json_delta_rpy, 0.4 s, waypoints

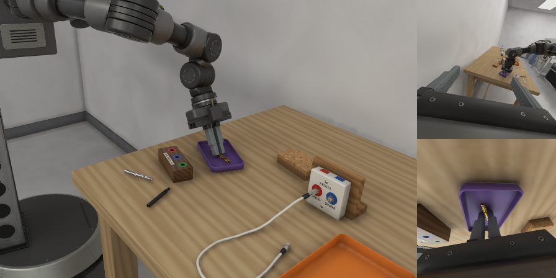R 459 -641 20, 6 -51 -86, 99 12 0, 8. L 447 23 318, 42 -90 -7, -91 -42 -3, 110. Camera -9 -1475 529, 42 79 -45, 89 -45 3

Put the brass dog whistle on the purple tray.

{"right": {"position": {"x": 0.0, "y": 0.2, "z": -0.7}, "grip": 0.23}, "left": {"position": {"x": 0.0, "y": -0.1, "z": 0.1}}}
